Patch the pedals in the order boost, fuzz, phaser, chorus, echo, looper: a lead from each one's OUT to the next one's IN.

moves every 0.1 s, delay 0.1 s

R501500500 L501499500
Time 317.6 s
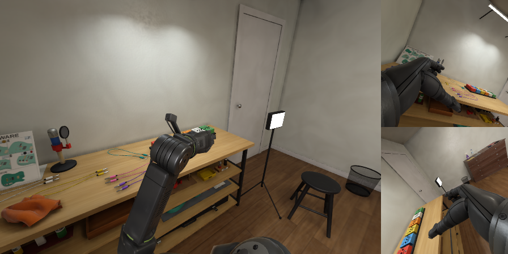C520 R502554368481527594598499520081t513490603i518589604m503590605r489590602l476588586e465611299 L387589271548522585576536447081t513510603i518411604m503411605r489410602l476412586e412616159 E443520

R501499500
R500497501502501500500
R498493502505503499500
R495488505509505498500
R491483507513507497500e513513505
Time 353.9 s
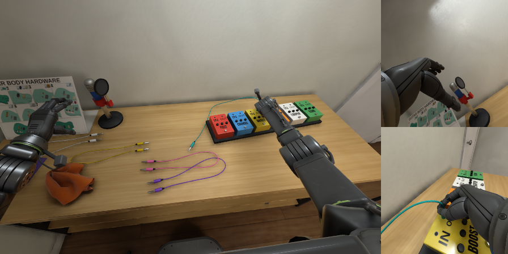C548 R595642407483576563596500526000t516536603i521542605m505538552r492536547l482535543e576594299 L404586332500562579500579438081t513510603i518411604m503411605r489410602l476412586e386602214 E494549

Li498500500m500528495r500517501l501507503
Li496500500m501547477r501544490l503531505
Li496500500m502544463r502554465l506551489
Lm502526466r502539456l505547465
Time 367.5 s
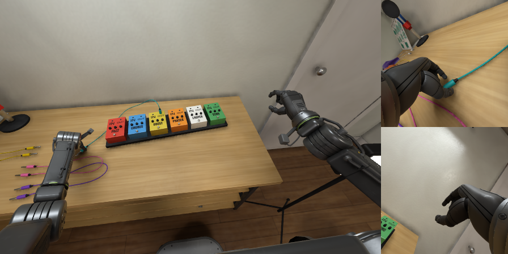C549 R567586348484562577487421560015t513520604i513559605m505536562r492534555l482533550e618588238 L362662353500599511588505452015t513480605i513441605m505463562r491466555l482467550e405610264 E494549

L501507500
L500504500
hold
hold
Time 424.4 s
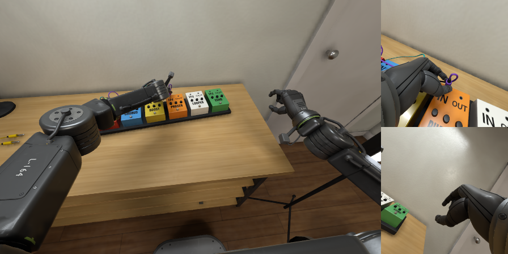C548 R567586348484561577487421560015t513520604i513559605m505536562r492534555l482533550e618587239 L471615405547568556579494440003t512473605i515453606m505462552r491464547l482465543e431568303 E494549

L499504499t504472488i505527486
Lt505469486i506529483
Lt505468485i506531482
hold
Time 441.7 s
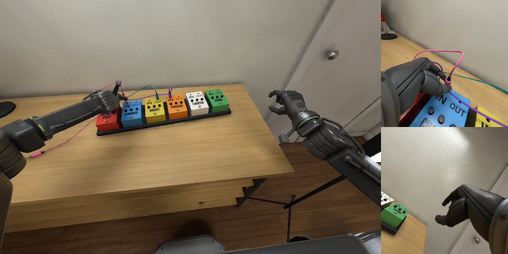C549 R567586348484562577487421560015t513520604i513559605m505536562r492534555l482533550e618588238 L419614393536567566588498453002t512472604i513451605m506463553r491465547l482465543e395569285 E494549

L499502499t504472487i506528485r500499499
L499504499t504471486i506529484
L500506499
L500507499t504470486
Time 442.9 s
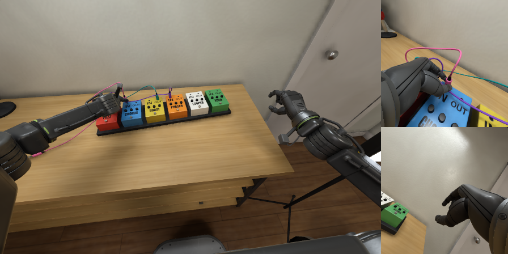C548 R567587349484561577487421560015t513520604i513559605m505536562r492534555l482533550e618588239 L418618393536566566589499453002t513472604i514452605m506463553r491464547l482465542e396571286 E494549

L499503499t503473487i505527486m500500501r500500501l500500501
L499502499t501485494i502514494m500500502r500501503l500500502
L499501499t500499499i500499499m500501505r500502507l501502505
L499499499t499505500i499493500m499501508r500501505l501502506
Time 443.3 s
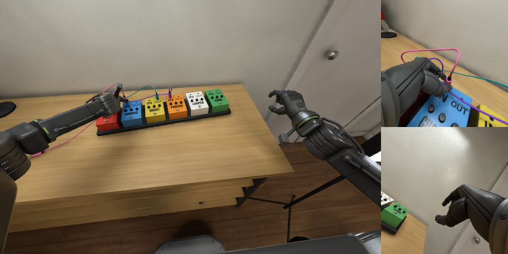C548 R567587349484561577487421560015t513520604i513559605m505536562r492534555l482533550e618588239 L418618393536566566589499453002t513472604i513452605m506463554r491465549l481465544e396571286 E494549

L500494499499500501500t499505500i499493500
L500486499497501503500i499493500r500500502l500501503e500489503
L501482498497501503500i499497500m500500502e499485503
L501482498496501503500i500500501r500500502
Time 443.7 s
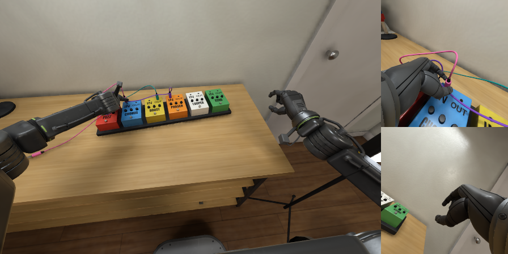C549 R567586348484562577487421560015t513520604i513559605m505536562r492534555l482533550e618588238 L419616392535568564588499453010t513477604i513444605m505464561r491466554l482467549e396570285 E494549

L501488498t500500501i500501500m500500501
Lt500499500r500500501
Lt500499500
hold
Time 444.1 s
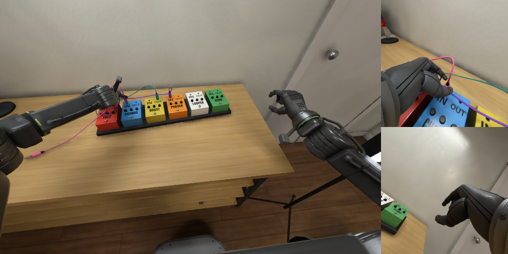C549 R567586348484562577487421560015t513520604i513559605m505536562r492534555l482533550e618588238 L419612392534571562588500453010t512477604i513445605m505464562r491466555l482468550e395566286 E494549

hold
hold
L500499500t500498500i500502500
L501500500500501500500t500496500i500504500
hold
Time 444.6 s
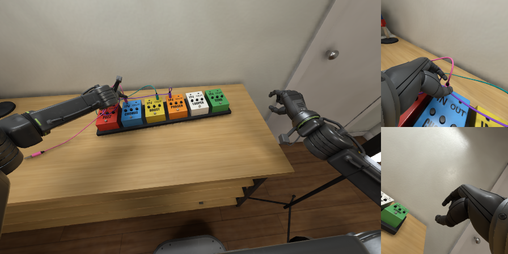C549 R567586348484562577487421560015t513520604i513559605m505536562r492534555l482533550e618588238 L419612392534571562588500453008t513476604i513445605m505464562r491466555l482468550e395566286 E494549

Lt500496500i500504500
L499501499t500496500i500504500
L499501499t500496500i500504500
L499504499t500496500i501504500
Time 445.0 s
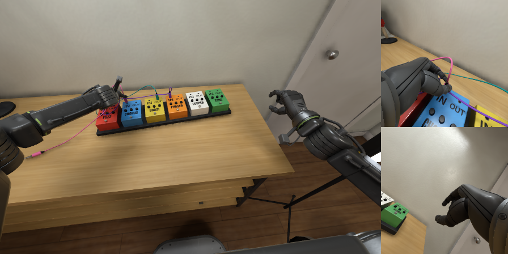C549 R567586348484562577487421560015t513520604i513559605m505536562r492534555l482533550e618588238 L419612393534571562588500452001t513471604i513450605m505464562r491466555l482468550e395566286 E494549

L500505499t500496500i501505500
L500508499t500498499i500502499
L500510500t500493497i501507497m500500498r500500499l500499499
L500512500t500487495i502512495m500500497r500500498l501500498
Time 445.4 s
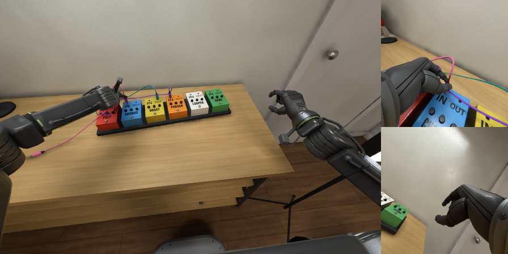C548 R567586349484561577487421560015t513520604i513559605m505536562r492534555l482533550e618588239 L419613393534570562588500452000t514470605i514452605m505464563r491466555l482468550e395566287 E494549

L500514500t500485494i502514494
L501515500m500500497r500500498l501500498
L501515500t499486495m500500497r500500498l501500498
Lr500500498
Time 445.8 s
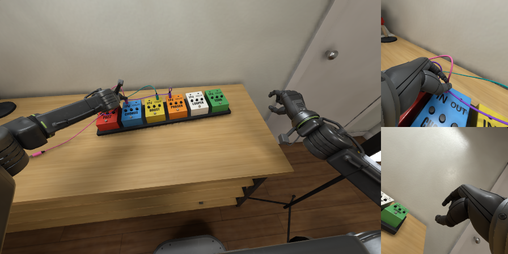C548 R567586349484561577487421560015t513520604i513559605m505536562r492534555l482533550e618588239 L419616393534570562588500452000t515468604i514454604m505464559r492466553l483467548e396568287 E494549

L500507499i502512495m500500497r500500498l500500498
hold
Lm500500497r500500498l500500498
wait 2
R484503495500497500500 L499496497t500489496i502510496r500500499
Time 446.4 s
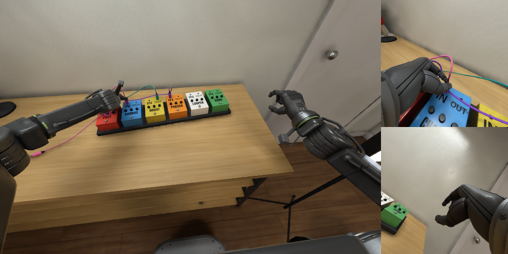C548 R567586349484561577487421560015t513520604i513559605m505536562r492534555l482533550e618588239 L419616394534570562588500452000t515468604i514454604m505463555r492466550l482467545e396568287 E494549

R469507490500495500500 L497485493499500500500t499498499i501501499m500500502r500500501l500500501
R453511484501491500500 L490470483498500502500t498508500i499491500m500500504r500499504l500499504e481480487
R445512480502488500500 L482456472497500504500t499512500i499489500m500501505l500500504e472471478
R440513479502485501500 L473453465493501509500t499513501i498488501m500502504r500500503
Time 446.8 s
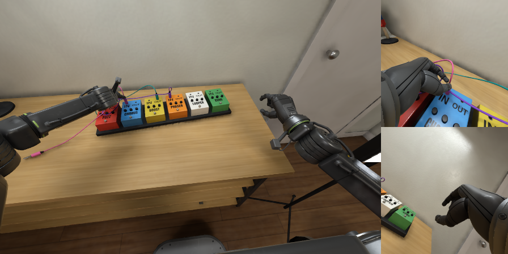C549 R557589345479561576484421559015t513520604i513559605m505536562r492534555l482533550e617591238 L417611390533572561588501452001t513471604i514450604m505464557r492466552l482467547e394566284 E494549

R438514482501484501500 L468458466489502514500t499507501i499494501m500501503r500500502l500501502
R437515485501484501500 L463468469486502518500m500500502
R437515486501484501500 L460477470485502519500r500500502l500500501
R437515482501484501500 L458484469484502519500m500499501
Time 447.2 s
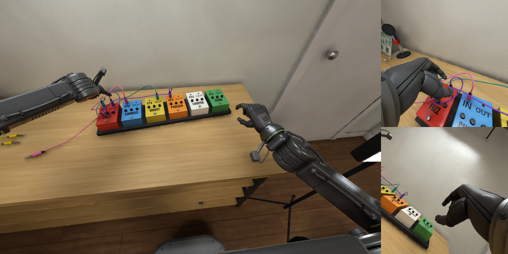C548 R534594339465559572474419553015t513520604i513559605m505536562r492534555l482533550e610601245 L405597378520584551586510450015t512480605i513441606m505465561r492466555l482468549e384555276 E494549

R438514478501484501500 L457488468484502519500m500499501
R440514472501485500500 L456492468484502520500t501500500m500499501e488486481
R444513470501486500500 L456495468485502520500m500499501
R451512473501488500500 L456496469485502520500
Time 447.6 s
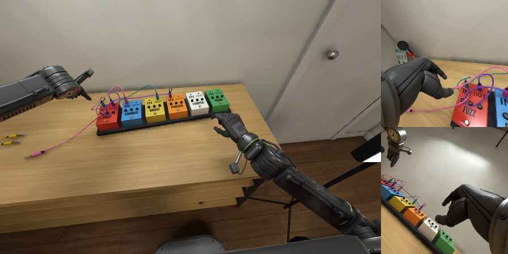C548 R514599332453558566466419547015t513520604i513559605m505536562r492534555l482533550e602609250 L390595368501594535581520445015t513480605i513441606m505464562r492466556l482467550e379550269 E494549

R460510479501491501500e481514507 L457497469485501519500
R474506487e487508506 L457498469483502518500
R487503493e494503504 L457500469482502517500
R496501497500498500500e498501503 L457502469480502515500
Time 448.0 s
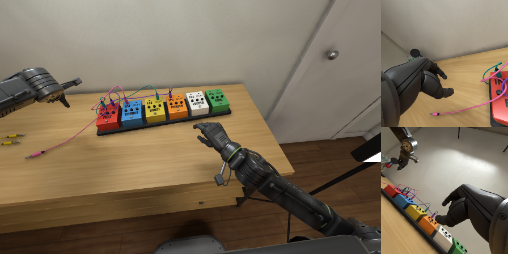C548 R503602326448557563463418544015t513520604i513559605m505536562r492534555l482533550e598613251 L376594359483596520576526440015t513480605i513441606m505463562r492466556l482467550e377549264 E494549

Re500500502 L457505470479501513500
L458510470479501512500
L458515471478501512500
L460521472478501512500
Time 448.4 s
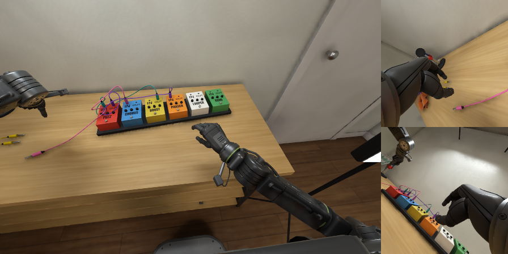C548 R502602326447557562463418543015t513520604i513559605m505536562r492534555l482533550e597613251 L361597348468595498571522433015t513480605i513441606m505463562r492466556l482467550e375548260 E494549

L463526474478502511500
L467533477479502511500
L471539479479502511500
L475546483479501512500e510513519
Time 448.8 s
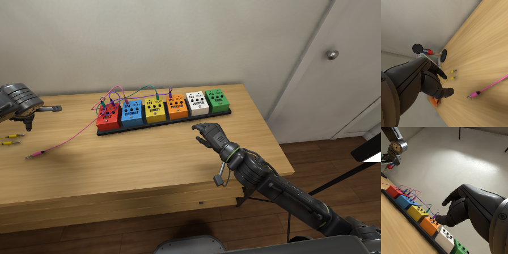C548 R502602326447557562463418543015t513520604i513559605m505536562r492534555l482533550e597613252 L348606339456587476567513427015t513480605i513441606m505463562r492466556l482467550e374551259 E494549

L480550485479501512500e513515526
L485549489483501509500
L490544491489501506500
L493535494495501503500
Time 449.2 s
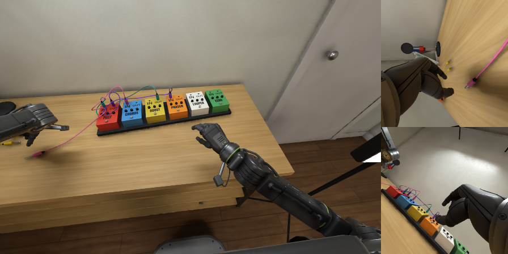C549 R502602326447557562463418543015t513520604i513559605m505536562r492534555l482533550e597613251 L340624334446572457565504424015t513480605i513441606m505463562r492466556l482467550e378558267 E494549

L496525496
L498515497
L500507498500500500500
hold
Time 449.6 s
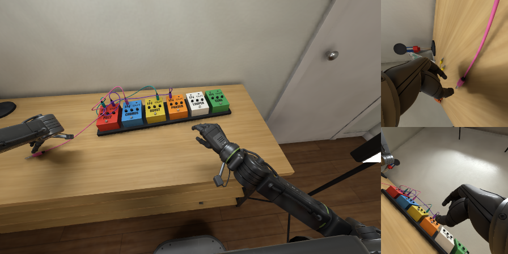C548 R502602326447557562463418543015t513520604i513559605m505536562r492534555l482533550e597613251 L339631333444571456564504424015t513480605i513441606m505463562r492466556l482467550e380561269 E494549

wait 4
R501500500 L502499500
hold
hold
hold
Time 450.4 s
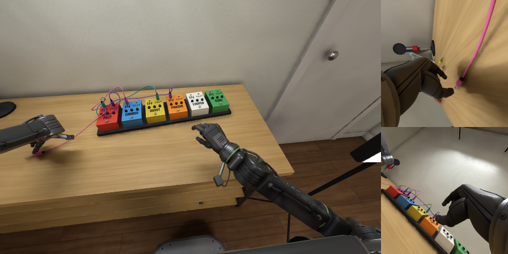C548 R503602326447557562463418543015t513520604i513559605m505536562r492534555l482533550e597613251 L339631333445571456565503424015t513480605i513441606m505463562r492466556l482467550e380561269 E494549

hold
L500506497500507500500
L500514496500512500500
L500519495500515500500
L501519496500513500500
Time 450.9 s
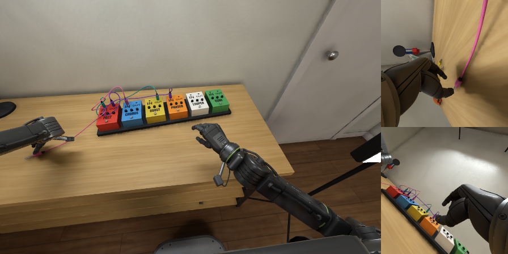C549 R502602326447557562463418543015t513520604i513559605m505536562r492534555l482533550e597613251 L339633333442571459560503420015t513480605i513441606m505463562r492466556l482467550e379562267 E494549

L501516497
L501512498500504500500
L501508499
L501505499
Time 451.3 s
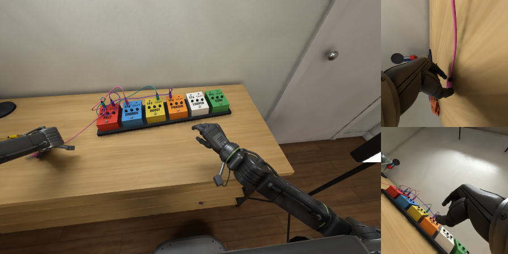C548 R503602326447557562463418543015t513520604i513559605m505536562r492534555l482533550e597613251 L339640332438571466551503414015t513480605i513441606m505463562r492466556l482467550e378564265 E494549

hold
Lt502500500
hold
Lt503500500
hold
Lt504500500
Lt503495500i501506500
L497500498t502495500i500506500
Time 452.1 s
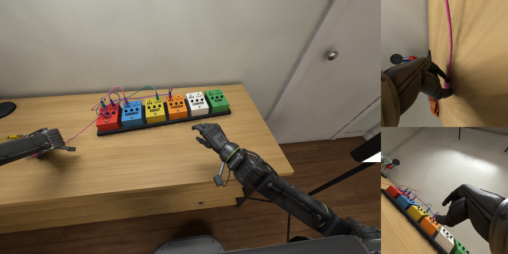C548 R502602327447557562463418543015t513520604i513559605m505536562r492534555l482533550e597613251 L339640333438570466550503414015t511480604i512441606m505463562r492466556l482467550e378564266 E494549

L496499497
Lt502495500i501508499
Lt502496500i501507500
Lt502496500i501506500
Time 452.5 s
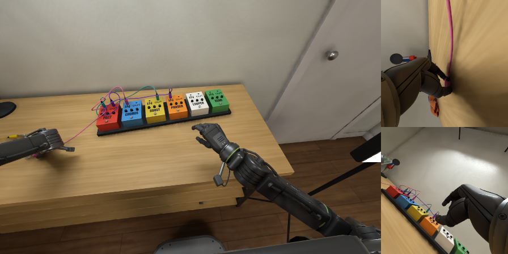C548 R502602326447557562463418543015t513520604i513559605m505536562r492534555l482533550e597613251 L338640332438571466550503414007t511475604i513448606m505463562r492466556l482467550e378564265 E494549

Lt501495500i501506500
Lt501499500i501504499
L500494498t502491497i502512496m500500499r500500499
L500482498t503482493i504520491m500500497r500500497l501500498e496489495
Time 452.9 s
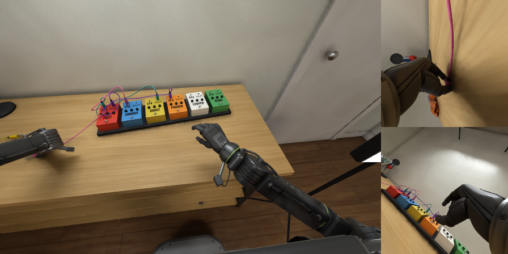C548 R502602326447557562463418543015t513520604i513559605m505536562r492534555l482533550e597613251 L338640332438571466550503414004t512474605i513451606m505463562r492466555l482467550e378564265 E494549

L500469499504498499500t503479492i504521490e493482491
L501459499509495497500t501487496i502513495m500500497e490481483
L501457499514491494500t501489496i502510496m500500497r500500498l501500498e489484479
L501459499517489493500r500500498e491488481
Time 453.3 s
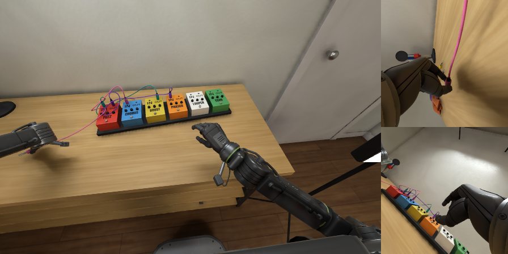C548 R503602326447557562463418543015t513520604i513559605m505536562r492534555l482533550e597613251 L338630332440574469553507415003t512473604i513452605m505463559r492466553l483467548e376559262 E494549

L501462499519487492500t501486495i502513495m500500497r500500498l500500498
L501464499519487493500t502484495i503515494r500500498l500500498
L502465499519487493500t502489497i502511496m500500498r500500498
L502466499519488493500m500500498r500500498l500499498
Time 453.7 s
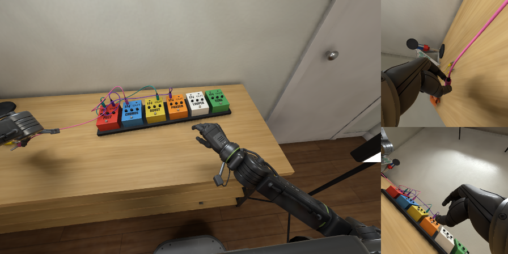C548 R503602326447557562463418543015t513520604i513559605m505536562r492534555l482533550e597613251 L339617332452585479567520428003t512473604i515452606m505463556r492466550l483467545e372555254 E494549

L502466499519488492500m500500498r500500498
L503466500519488492500m500500498
L503466500519487492500
L505466500519487493500m500499499r499499499l500499499
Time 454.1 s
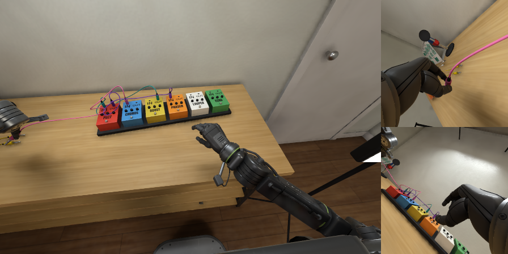C548 R503602326447557562463418543015t513520604i513559605m505536562r492534555l482533550e597613251 L340608333462592491577526442003t512473604i514452605m505463554r492466548l482466544e371554249 E494549

L507467501519488493500
L509468503519488493500
L512470505519488492500
L516472507519488492500r500499499l500499500
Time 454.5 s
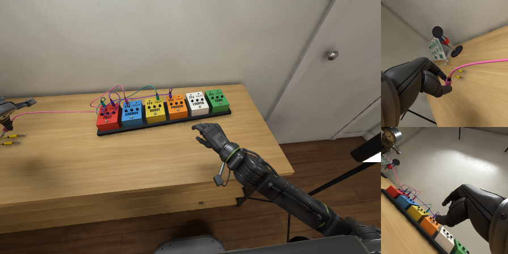C548 R503602326447557562463418543015t513520604i513559605m505536562r492534555l482533550e597613251 L342597334470595507586530460004t512473604i514452605m505462553r491465548l482465543e370553246 E494549

L520476509519487492500
L523480511519487493500e503490507
L525485513519488493500e504484511
L526489513519488493500e505480512
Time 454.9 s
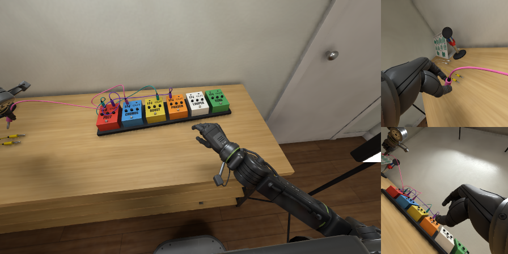C548 R503602327447557562463418543015t513520604i513559605m505536562r492534555l482533550e597613251 L349589338476594524594529480004t512473604i514452605m505462553r491464547l482465543e370551247 E494549

L527492514518489493500e507477516
L528496514515490493500e508479517
L523497512511492495500e508482517
L515499507e505490510
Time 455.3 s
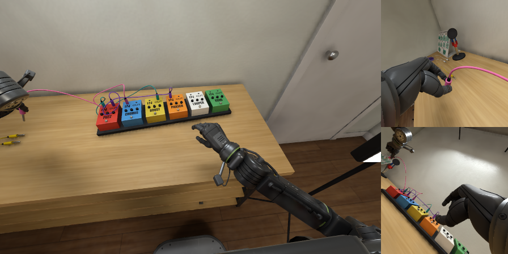C548 R503602326447557562463418543015t513520604i513559605m505536562r492534555l482533550e597613252 L357587343480590539597523497004t512473604i514452605m505462553r491464547l482465543e372544251 E494549

L507498502503498499500e503495506
hold
hold
hold
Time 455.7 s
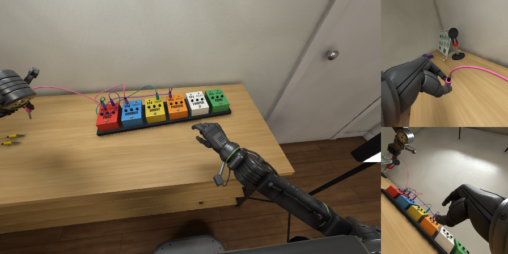C548 R503602326447557562463418543015t513520604i513559605m505536562r492534555l482533550e597613252 L360587345480588542598522500004t512473604i514452605m505462553r491464547l482465543e373541253 E494549

B500499499
B498494492
B494485478
L503498499 B489474461
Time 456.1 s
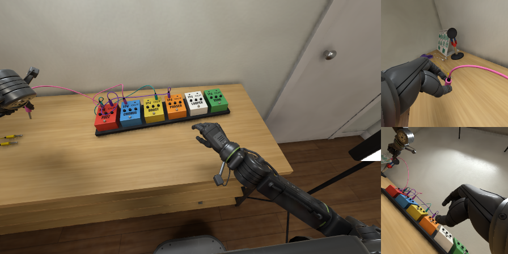C549 R503602326447558562462418544015t513520604i513559605m505536562r492534555l482533550e599613251 L360587345481589542598521500004t512473604i514452605m505462553r491464547l482465543e375541253 E494549

B485464446
B482456436
B480452429
B479451427
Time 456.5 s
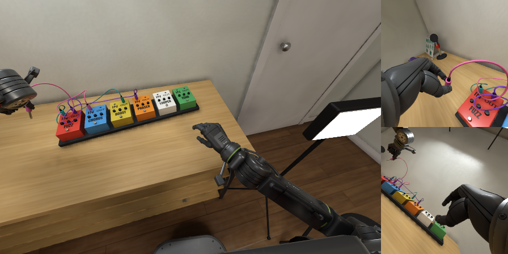C549 R503602326447557562463418543015t513520604i513559605m505536562r492534555l482533550e594613254 L360586345480588542598522500004t512473604i514452605m505462553r491464547l482465543e370541250 E494549

B479453429
B481457436
B485464446
B489473460
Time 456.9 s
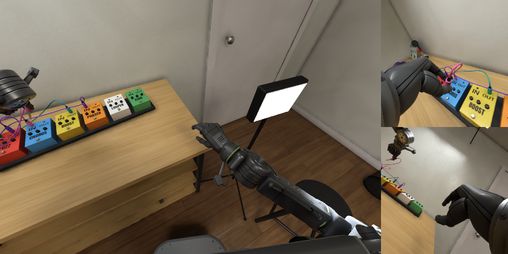C548 R502602326447557562463418543015t513520604i513559605m505536562r492534555l482533550e594613254 L359586345480588542598522500004t512473604i514452605m505462553r491464547l482465543e369541251 E494549

B494484476
hold
hold
hold
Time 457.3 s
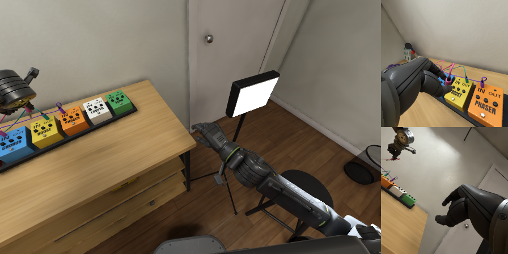C548 R502602327447557562463418543015t513520604i513559605m505536562r492534555l482533550e596613252 L359586345480588542598522500004t513473604i514452605m505462553r491464547l482465543e372541254 E494549

hold
hold
hold
hold
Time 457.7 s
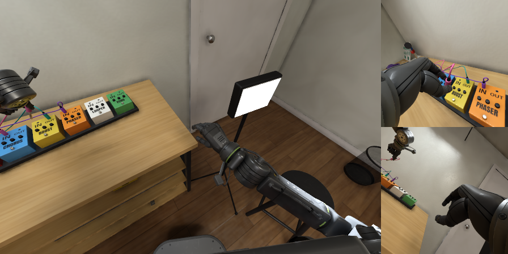C548 R503602326447557562463418543015t513520604i513559605m505536562r492534555l482533550e597613252 L360587345480588542598522500004t513473604i514452605m505462553r491464547l482465543e373541253 E494549

hold
L499499515503498499500
L498499532507496497500
L498500549512493495500
